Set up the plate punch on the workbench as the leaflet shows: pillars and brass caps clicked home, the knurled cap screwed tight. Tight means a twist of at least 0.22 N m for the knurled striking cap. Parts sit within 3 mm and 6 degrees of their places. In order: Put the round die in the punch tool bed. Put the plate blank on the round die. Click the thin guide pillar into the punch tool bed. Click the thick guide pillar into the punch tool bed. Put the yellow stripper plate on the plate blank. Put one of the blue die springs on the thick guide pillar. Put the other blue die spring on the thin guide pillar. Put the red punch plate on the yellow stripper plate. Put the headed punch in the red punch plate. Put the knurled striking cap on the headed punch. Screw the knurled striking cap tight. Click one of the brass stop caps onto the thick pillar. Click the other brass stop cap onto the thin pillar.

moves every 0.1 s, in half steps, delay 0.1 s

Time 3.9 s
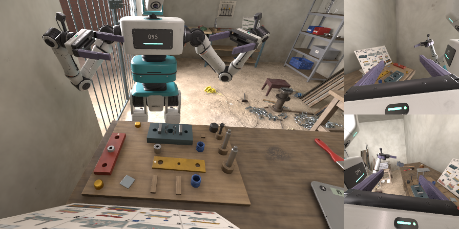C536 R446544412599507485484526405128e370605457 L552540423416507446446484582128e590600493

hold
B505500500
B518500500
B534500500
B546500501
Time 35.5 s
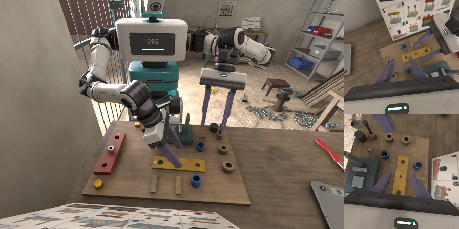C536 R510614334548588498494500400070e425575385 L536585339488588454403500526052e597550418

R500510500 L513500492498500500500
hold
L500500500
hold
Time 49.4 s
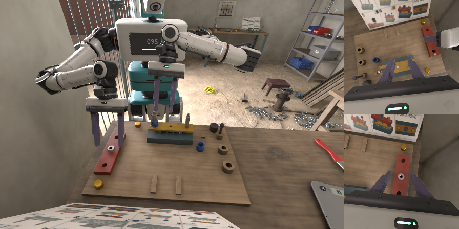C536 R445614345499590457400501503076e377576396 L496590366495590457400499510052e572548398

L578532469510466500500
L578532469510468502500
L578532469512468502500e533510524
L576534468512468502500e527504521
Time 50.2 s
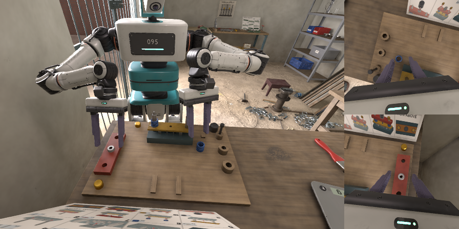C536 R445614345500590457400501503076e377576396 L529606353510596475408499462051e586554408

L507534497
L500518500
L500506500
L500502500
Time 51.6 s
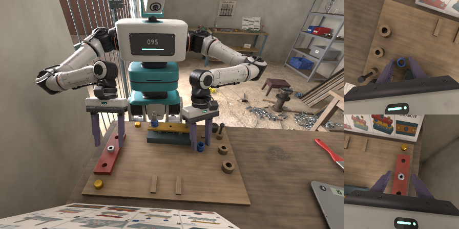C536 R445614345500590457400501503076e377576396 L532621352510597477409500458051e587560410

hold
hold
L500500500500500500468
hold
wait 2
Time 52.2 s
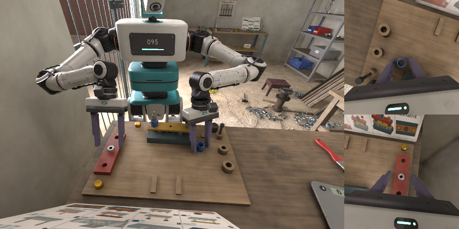C536 R445614345500590457400501503076e377576396 L532623352510597477409500458051e587561410

hold
hold
hold
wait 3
L500488500500502500500
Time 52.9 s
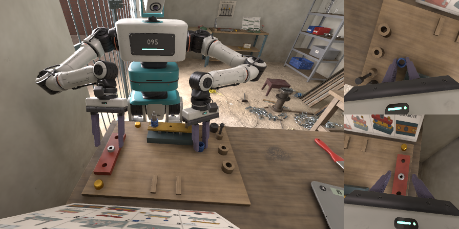C536 R445614345500590457400501503076e377576396 L532623352510597477409500458030e587561410

L500472500500504500500
L500446500500506500500
L498424502500508500500
L495410505500512498500
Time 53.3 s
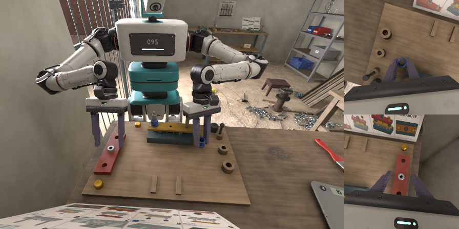C536 R445614345500590457400501503076e377576396 L532614352510597477408500461030e587558410

L490404512500518498500
L480410525500524500500
L469424539502530500500
Re500498500 L463444551502534500500e504454503
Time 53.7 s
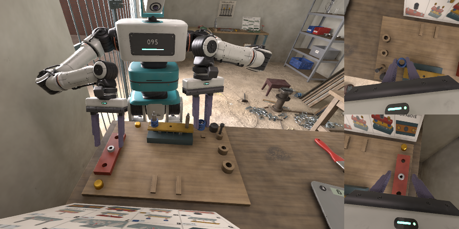C536 R445614345500590457400501503076e377576396 L529594356506597475403500476030e587550409

L458460554500534500500e503454505
L461478552500534500500
L466492547502532500500
L479506529502522500500
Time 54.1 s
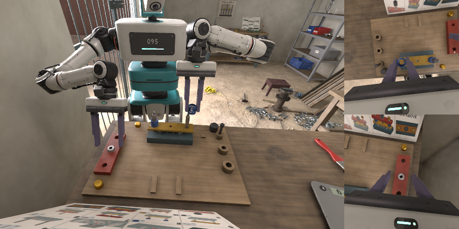C536 R445614345500590457400501503076e377576396 L520587368500597474400501502030e588542409

L490514511502510500500
L498512502
hold
hold
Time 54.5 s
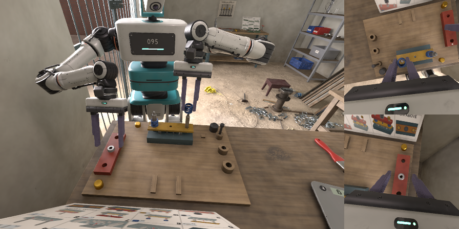C536 R445614345500590457400501503076e377576396 L518589370498597475400500509030e588543409

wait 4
R500510500500502502500 L500506500
R500522500502502502500 L500514500
R500534500 L502520498498500502500
R500540500502500502500 L502520498
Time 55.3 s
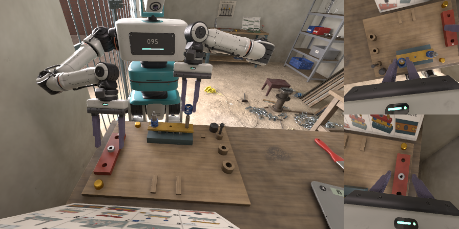C536 R445616345498590457400500504076e378577396 L518590370498597475400500509030e588544410

R500534502 L500520502
R500522500500500500460 L500520500
R498512500500500500460 L500522500
R498504500500500500460 L500524500
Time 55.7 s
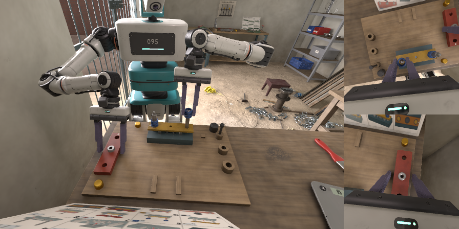C536 R445623345498591458400499504076e378579398 L518595370498597474400500509030e589547411

L500532500
R500498500500500500460 L500542500
R500498500500500500490 L500544500
R500498500500500500490 L500538500
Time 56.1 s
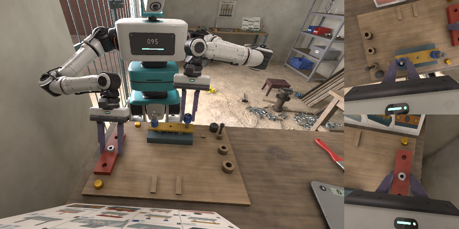C536 R445624345498591458400499504056e378579398 L518602370498597474400500509030e590550411

R500498500500500500490 L500528502
L500516500
L500506500
L500502500
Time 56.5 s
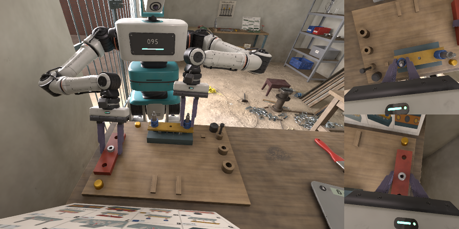C536 R445624345498591458400499504056e378579398 L518609370498597474400500509030e590554412

hold
hold
hold
hold
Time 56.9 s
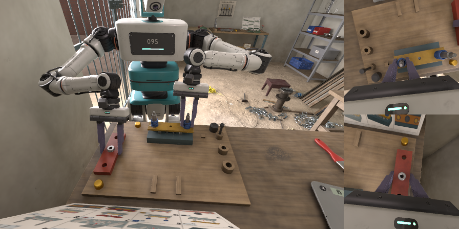C536 R445624345498591458400499504056e378579398 L518609370498597474400500509030e590554412

hold
L500502500500500500516
hold
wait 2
R500496500 L500498500
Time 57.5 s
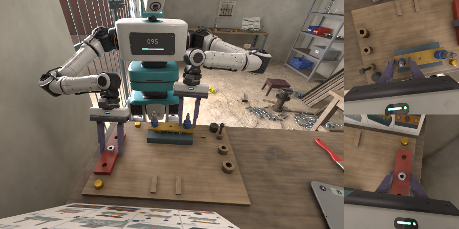C536 R445624345498591458400499504056e378579398 L518609370498597474400500509046e590554412

R500486500500496500500 L500486500
R502470500500490500500 L500470500
R506438501498482500500 L500444500
R510412502496474499500 L506424503498500500500
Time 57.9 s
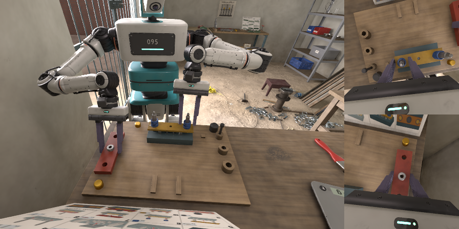C536 R445621345500591460400499499056e377579398 L518604370497597474400500509046e590552412

R517398507496470499500 L528420503496500501500
R523408510498468500500 L555434501494500501492
R534424514498464500500 L579468499492500501500e552484564
R540440517498464500500 L596504498490500500500
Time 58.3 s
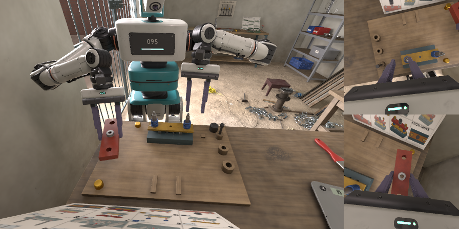C536 R449603346510591460403500475056e376571395 L526589370497596471400500509042e594546415

R545450522498464500500 L602520499490500500500
R551458523498464500500 L602524499492500501500
R555466525498464500500 L587528498492500501500
R556472528498464500500 L567534499492500501500
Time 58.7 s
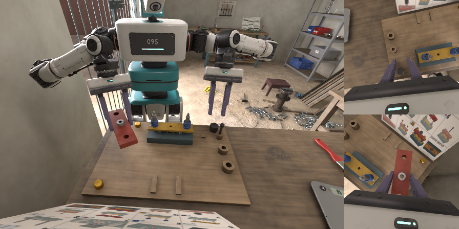C536 R459595351520591465414499449056e379566391 L548593369496593464400499509038e607548436

R558478530498464500500 L538532502
R560480528498464498500 L514524500
R560480528500466498500 L502512500
R558480530500466500500
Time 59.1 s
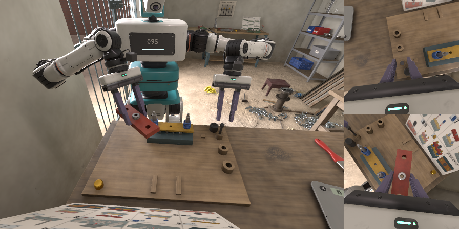C536 R472591356530591472432499427056e386565388 L555600369496592462400499510038e611549446

R559480532498464498500 L500500502498498500500
R559478532498464498500
R558480530498464498500
R558482530498464498500
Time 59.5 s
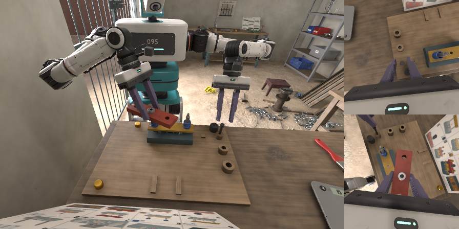C536 R485589363536591481454500411056e395564384 L555600368496592461400500509038e611550446

R554484529500464498500 L500498502
R552486529500464500500 L500498502
R548492526498466498500
R543498523498468498500
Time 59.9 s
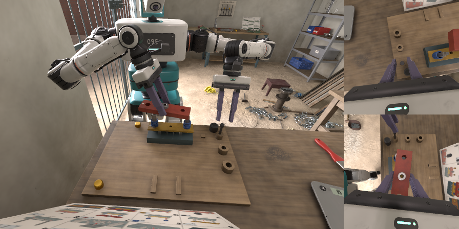C536 R498588369539592492481500402056e404562382 L555600369496592461400500509038e611550446

R524504516500478498500
R509506508500488498500
hold
R498494502
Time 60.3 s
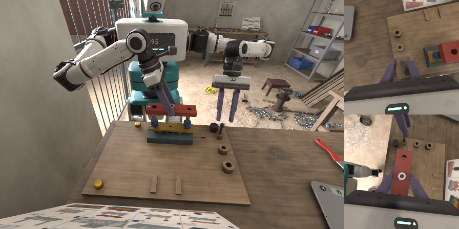C536 R503591371541591498496500400056e409563381 L555600369496592461400500509038e611550446

hold
hold
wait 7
R498496502498500498500 L500506502
R497502504 L500514502
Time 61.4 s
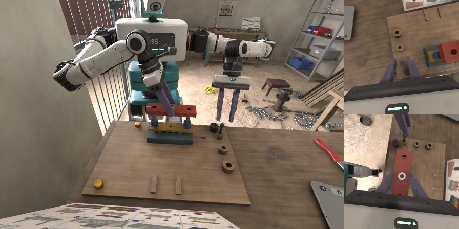C536 R503591372541591498495500400056e409563381 L555600369496592461400500509038e611550447

R497508504 L500524502500502498500
R497508504 L500528502
R498510502498500498500 L500524502
R498508502 L500516502500500500470
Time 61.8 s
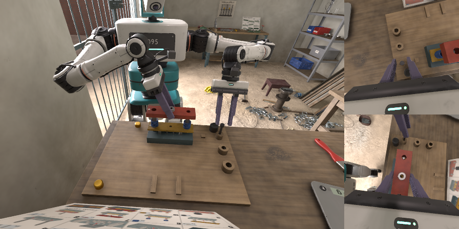C536 R502594372541591497495499400056e407565382 L555605369497592461400500510038e611551447

R498508502 L500508502
R500508502
R500508502
R498508502
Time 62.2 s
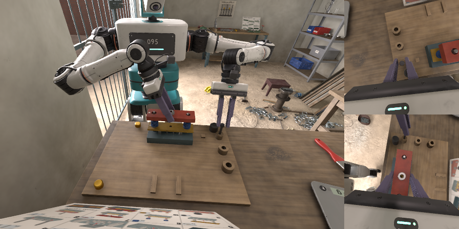C536 R502598372542591497495499400056e406568383 L555607369497592462400500510017e611551447

R498508502
R498504502
R500498502
hold
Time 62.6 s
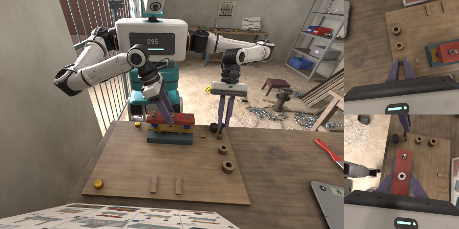C536 R502601372542591497495499400056e405570383 L555607369497592462400500510016e611551447

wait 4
L500498502
hold
hold
R500498500500500500514
L500498502
hold
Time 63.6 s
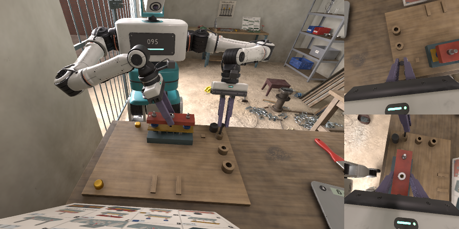C536 R502602372542591497495499400056e406570383 L555607369497592462400500510016e611551447

hold
hold
hold
R498496502 L500492500
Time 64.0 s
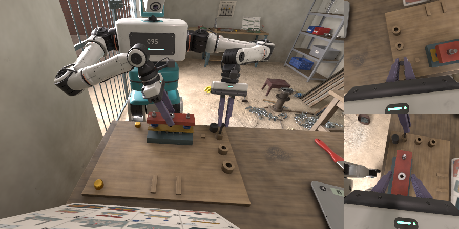C536 R502601372542591497495499400070e406569383 L555607369497592461400500510016e611551447

R500484502 L498480500
R490466498500502500500 L498462502
R475448492500506502500 L500448502
R450448483500512502477 L494434501
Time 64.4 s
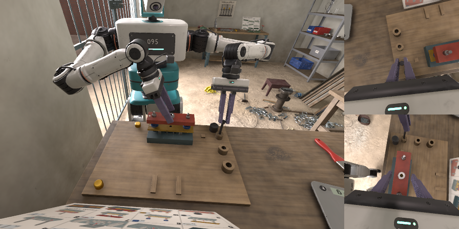C536 R501596371542591496494499400070e406568383 L555601369497592461400500510016e611550447

R421466473502518502500e446490507 L482418499
R404482466502522502500e464502510 L462414500e484472449
R400488465501522504500e428496520 L439420500e473466431
R398488467501522504500 L419436501e461468416
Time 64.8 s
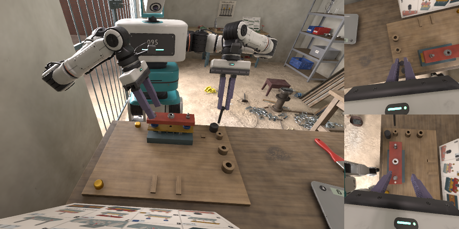C536 R484589366539592491480499402064e396566384 L549584369497592461400500509016e609546440

R398486465501522504500 L404454502e450470410
R404490468501522504500 L398466501e440470411
R414490469502520502500 L397472499e429468413
R431492476502516502500 L394474501e428464423
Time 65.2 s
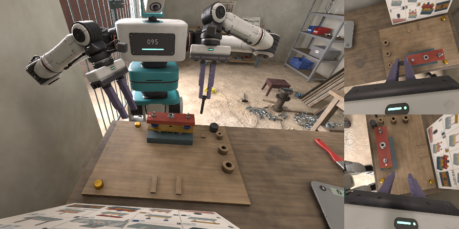C536 R462586358535593486464499407047e380563390 L528574369497592462400501509016e598539421

R452496484502510502500 L394478502e423448436
R475498492500506502500 L402492502e427454449
R490498496 L419510501
L445522501500500502500
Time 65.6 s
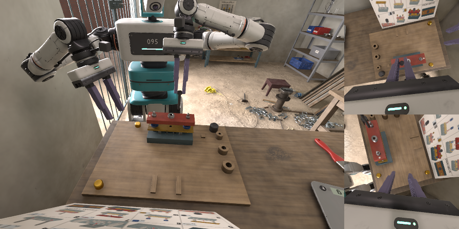C536 R453585356533593484458499409047e373562394 L506571370497592462400501509016e582529406

L474524500
L494518501
hold
L502502500
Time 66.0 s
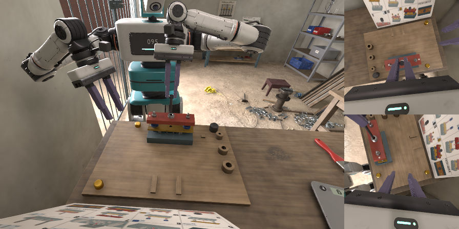C536 R453585355533593484458499409047e373561394 L501575370497592461400500509016e576530402

L500500500
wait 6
R500502498 L500500498
hold
hold
hold
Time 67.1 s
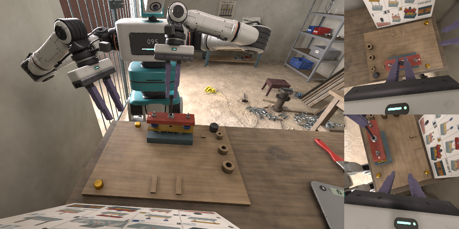C536 R453585355533593484458499409047e373562394 L501576370497592461400500509016e576531402

L502506498
L503514496
L500518498
L500520500
